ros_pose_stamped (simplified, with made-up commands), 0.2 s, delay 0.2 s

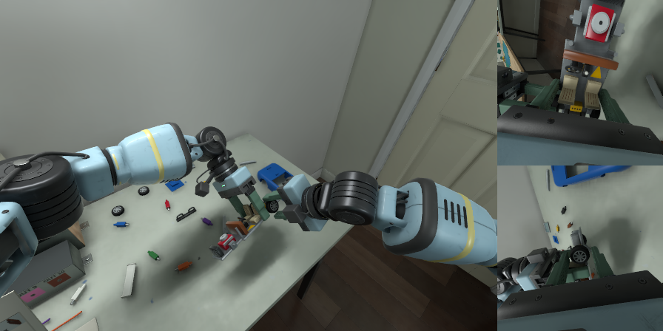R 504 -61 140, 46 54 -70, -45 -54 -71, 42. L 499 -13 110, -46 -54 -71, 47 53 -71, 75. Base. Head 0 42. Camera 170 0 574, 74 0 -67, 0 -100 0
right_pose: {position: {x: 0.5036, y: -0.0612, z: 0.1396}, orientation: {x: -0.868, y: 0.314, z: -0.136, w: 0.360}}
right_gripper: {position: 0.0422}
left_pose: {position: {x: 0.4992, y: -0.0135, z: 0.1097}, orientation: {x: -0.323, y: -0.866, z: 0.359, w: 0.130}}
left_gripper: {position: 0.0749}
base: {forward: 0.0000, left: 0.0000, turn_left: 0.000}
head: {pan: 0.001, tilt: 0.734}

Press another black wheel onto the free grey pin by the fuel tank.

right_pose: {position: {x: 0.5022, y: -0.0637, z: 0.1431}, orientation: {x: -0.868, y: 0.315, z: -0.137, w: 0.360}}
left_pose: {position: {x: 0.4993, y: -0.0134, z: 0.1105}, orientation: {x: -0.322, y: -0.866, z: 0.360, w: 0.131}}
left_gripper: {position: 0.0649}
base: {forward: 0.0002, left: 0.0000, turn_left: 0.000}
